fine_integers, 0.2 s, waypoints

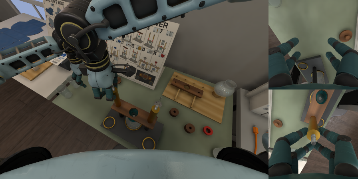R 311 89 1018, -1 0 -100, -100 7 1, 17, tips 19 -17 130, 19 17 131, -19 6 127, -19 -4 126. L 464 241 891, 0 0 -100, 71 -71 0, 62, tips 19 39 131, 19 -39 131, -19 -39 131, -19 39 131. Base. Head 0 58. Camera 123 2 1336, 53 0 -85, 0 -100 0
31077,8946,101820,21407,-22931,-102,1749,1857,-1664,12964,1857,1705,13058,-1857,564,12675,-1857,-371,12594,46366,24050,89117,28981,12023,-4,6212,1908,3905,13137,1857,-3927,13081,-1857,-3912,13089,-1857,3926,13092,0,0,0,14,10117

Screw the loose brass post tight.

31374,8908,101922,19214,-24789,-112,287,1862,1311,11324,1857,-2642,9832,-1857,-2539,10163,-1857,2650,10149,46347,24049,89141,28989,12025,10,6233,1906,3900,13141,1857,-3950,13081,-1857,-3882,13088,-1857,3948,13094,4,10,1,-9,10097
